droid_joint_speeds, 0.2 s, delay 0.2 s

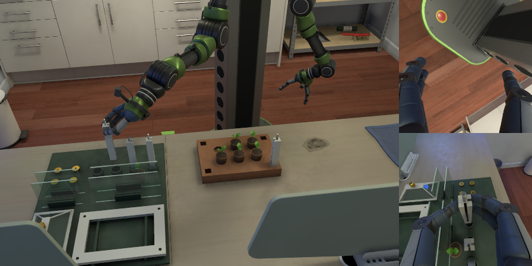R joints 60 18 79 -16 -35 132, 316 -844 954, -35 -74 -58, -90 43 0, 15, tips 0 -16 144, 12 16 146, -12 16 146. L joints 34 -10 45 0 -95 0, 78 217 562, -28 -19 -94, -77 -53 34, 126, tips 0 75 145, 12 -74 147, -12 -74 147. Torso joints 682. Base. Camera 1222 -1052 1640, -67 40 -63, 53 85 -3

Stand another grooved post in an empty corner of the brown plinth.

[0.00, 0.04, 0.21, 0.06, -0.24, -0.08, 1.00, 0.000, 0.000, 0.000, 0.000, 0.000, 0.000, 0.000, 0.000, 0.000, 0.00, 0.00, 0.00, 0.00, 0.00, 0.00, 0.00, 0.000, 0.000, 0.000, 0.000, 0.000, 0.000, 0.000, 0.000, 0.000, 0.000, 0.000, 0.000, 0.00]
